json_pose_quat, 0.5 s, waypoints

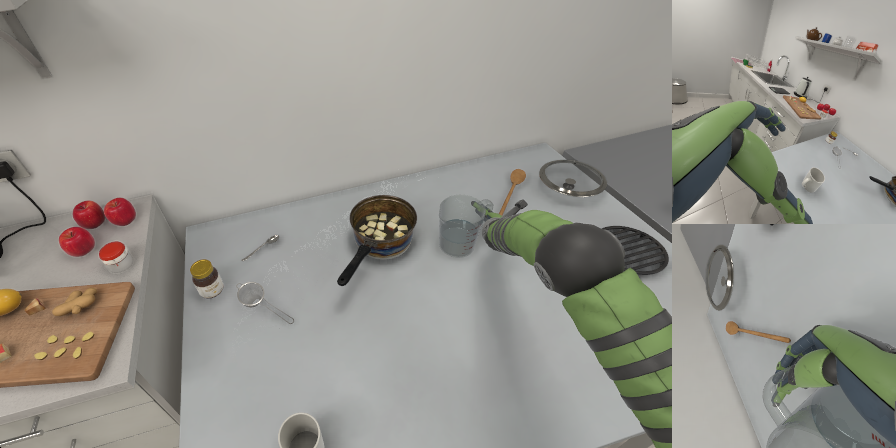R 370 -1020 846, 48 -86 -17, -59 -18 -79, 13, tips 12 25 146, 23 50 144, 6 55 145. L 484 -14 1168, 24 -75 -62, -97 -22 -12, 118, tips 15 27 141, 23 -110 144, 6 -110 144. Camera 483 -105 1636, 25 -68 -69, -96 -26 -9
{"right": {"position": [0.370, -1.020, 0.846], "rotation": [0.044, 0.419, -0.639, 0.643], "gripper": 0.013, "thumb": [0.012, 0.025, 0.146], "index": [0.023, 0.050, 0.144], "middle": [0.006, 0.055, 0.145]}, "left": {"position": [0.484, -0.014, 1.168], "rotation": [0.229, 0.685, -0.583, 0.372], "gripper": 0.118, "thumb": [0.015, 0.027, 0.141], "index": [0.023, -0.110, 0.144], "middle": [0.006, -0.110, 0.144]}}

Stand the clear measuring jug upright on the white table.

{"right": {"position": [0.370, -1.020, 0.847], "rotation": [0.051, 0.422, -0.634, 0.646], "gripper": 0.016, "thumb": [0.013, 0.023, 0.146], "index": [0.023, 0.052, 0.144], "middle": [0.007, 0.057, 0.145]}, "left": {"rotation": [0.230, 0.685, -0.583, 0.372]}}
